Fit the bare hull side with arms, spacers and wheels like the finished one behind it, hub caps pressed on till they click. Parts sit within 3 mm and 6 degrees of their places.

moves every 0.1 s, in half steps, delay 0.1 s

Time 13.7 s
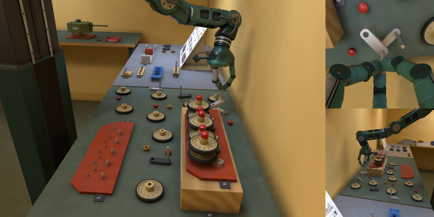C527 R558591481514599503571488569001t500495650i509505652m490506652e502512473

R490508492508552501500i485495492m515494492
R493506491508554501500t500503499i485495492m516495491
R495506490508552501500i485495492m516495491
R497504486508552501500i485495492m516495491
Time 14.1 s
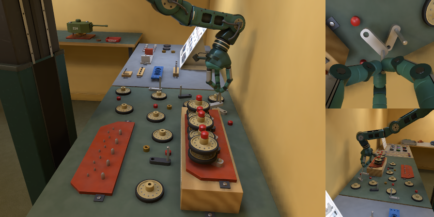C527 R556592479515599502593485535001t500495650i509505652m490506652e503512469

R499502485508552501500i485495492m516495491
R501500485508552501500i484495492m516495491
R501500485508552501500i484495492m516495491
R502498484507552503500i484495492m516495491
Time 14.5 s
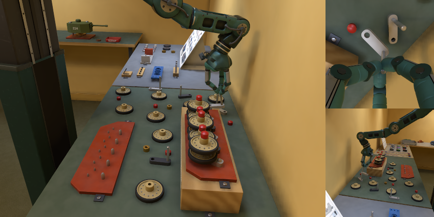C527 R556593476515599502599485495001t500495650i509505652m490506652e502514464

R503494480508552501500t500502499i484495491m516495491
R506492479508552501500i484496491m517495491
R505492476508552501500i484496491m517495491
R505490474508552501500i484496491m517495491
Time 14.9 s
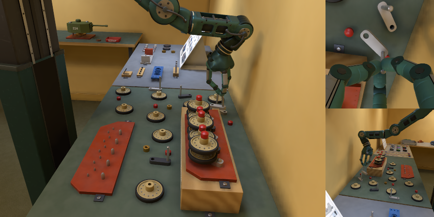C527 R557591472515599502589487456001t500495651i509505652m490506652e500518458

R503490474508552501500i484496491m517495491
R504488472506552500500i484496491m517495491
R504488467506552500500t500501499i484496491m517495491
R502486467506552500500i484496491m517495490
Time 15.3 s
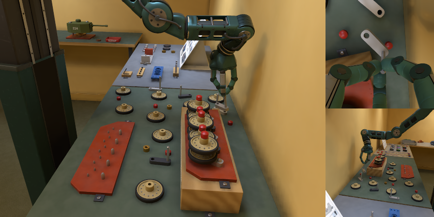C527 R558589465515599501564491424002t500494651i509505652m490506652e495524452

R501484464506552500500i483496491m517495490
R501484462506554500500i483496491m517496491
R500484460506552500500i483496491m517496491
R498484459506552500500t500501500i483496491m517496491
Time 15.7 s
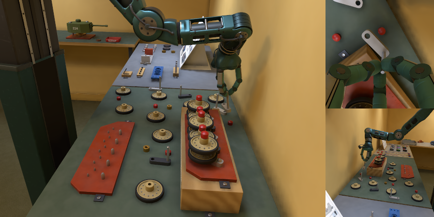C527 R558585457515599500529496404002t500494650i509505652m490506652e489529447

R496484460506552500500i483496491m517496491
R493484461506552500500i483496491m517496491
R491484462506552500500i483496490m517496490
R489484466506554502500i483496490m517496490
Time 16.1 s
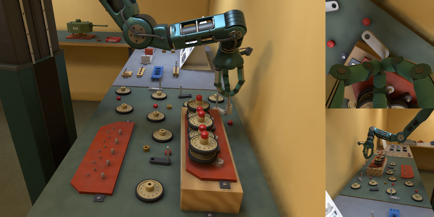C527 R557581448514599499489501401002t500494651i509505652m490506652e483534443

R487486472506552502500i483496490m517496490
R487488478506552502500i483496491m518496491
R485490488507552505500i483496491m518496491
R485490499506552507500i483496491m518496491
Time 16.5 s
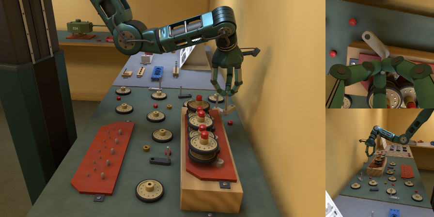C527 R554579444511599499451505413002t500494651i509505652m490506652e476537443

R484492513504552508500i483497491m518496491
R485496529503550510500i483497491m518496491
R488498538503540510500i483497491m518496491
R489500541503532510500i483497491m518496491
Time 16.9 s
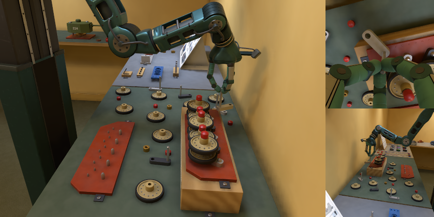C527 R551578449504600499423503436002t500494651i509505652m490506652e472540447

R493502536502522507500i483497491m518496491
R494502528500514504500i483497491m518496490
R497500514499508502500i483497491m518496490
R499500504i483497491m518496490
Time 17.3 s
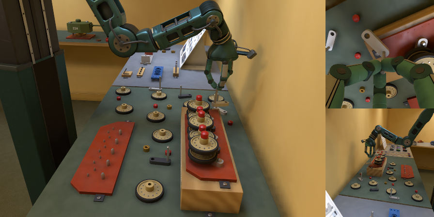C527 R549578455500600500415500447002t500494651i509505652m490506652e472540450

Ri483497491m518496491
Ri483497491m518496491
Ri483497491m518496491 B499500500
Ri483497491m518496490 B491500500
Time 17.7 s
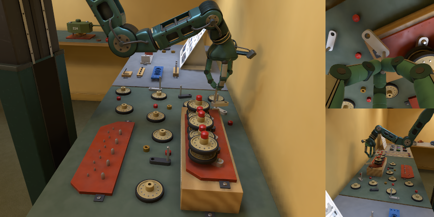C527 R549578455500600499415500447002t500494651i509505652m490506652e471540450

Ri483497491m518496490 B476500500
Ri483497491m518496490 B461500500
Ri483497491m518496490 B452500500
Ri483497491m518496490 B449500500
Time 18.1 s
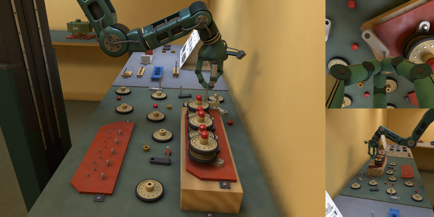C527 R536578459500600500415500447002t500494651i509505652m490506652e457540454

Ri483497491m518496490 B453500500
Ri483497491m518496490 B464500500
Ri483497491m518496491 B480500500
Ri483497491m518496491 B495500502
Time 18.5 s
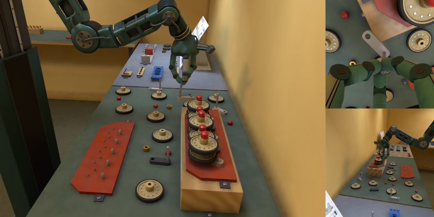C527 R518577464501600499415500447002t500494651i509505652m490506652e441540458

Ri483497491m518496490 B502500511
Ri483497491m518496490 B503500524
Ri483497491m518496490 B503500537
R494496504i483497491m518496490 B503500548
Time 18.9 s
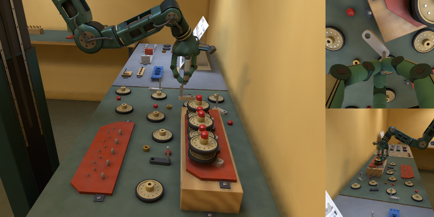C527 R521578471500600500419500441002t500494651i509505652m490506652e443540462

R496496505i483497491m518496490 B503500557
Ri483497491m518496490 B504500565
R502502501i483497491m518496490 B505500570
R502502501i483497491m518496490 B505500573
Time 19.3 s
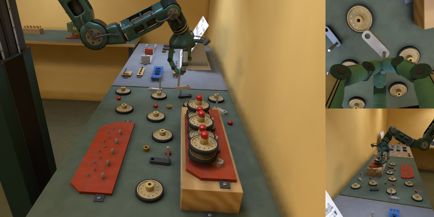C527 R518578497500600500432500427002t500494651i509505652m490506652e444540473

Ri483497491m518496490 B505500575
Ri483497491m518496490 B505500575
Ri483497491m518496490 B505500573
Ri483497491m518496490 B504500568
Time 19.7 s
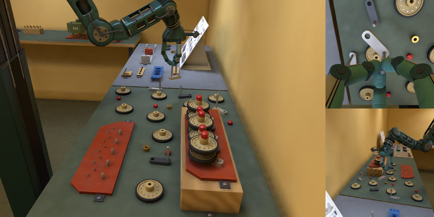C527 R510578527501600500450500413002t500494651i509505652m490506652e444540486

Ri483497491m518496490 B504500561
Ri483497491m518496490 B504500552
Ri483497491m518496490 B503500542
Ri483497491m518496490 B502500531
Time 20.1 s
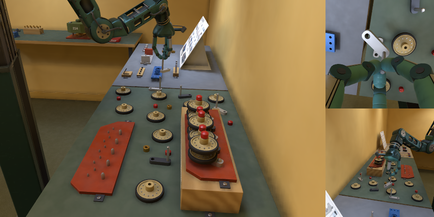C527 R500578546501600500465500406002t500494651i509505652m490506652e441540495

R501498498i483497491m518496490 B501500518
Ri483497491m518496490 B501500507
R501500496i483497491m518496490
Ri483497491m518496490
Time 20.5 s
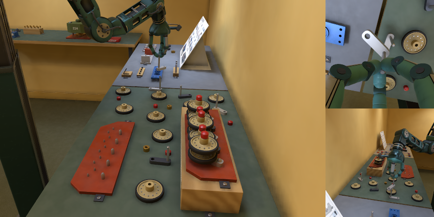C527 R498578549501600500469500405002t500494651i509505652m490506652e441540496

Ri483497491m518496490
Ri483497491m518496490
Ri483497491m518496490
Ri483497491m518496490
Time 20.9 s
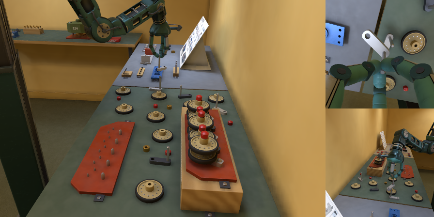C527 R498578549501600500468500405002t500494651i509505652m490506652e441540496

Ri483497491m518496490
Ri483497491m518496490
Ri483497491m518496490
R499500497i483497491m518496490
R496500488500504500500i483497491m518496490
R491498473500508500500i483497491m518496490
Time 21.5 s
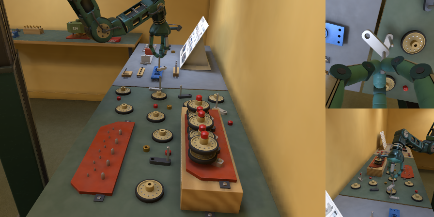C527 R497578548501600500467500406002t500494651i509505652m490506652e440541495

R483498447500514500500i483497491m518496490
R477500423500520500500i483497491m518496490
R471500410500524500500i483497491m518496490
R468500403500526500500i483497491m518496490
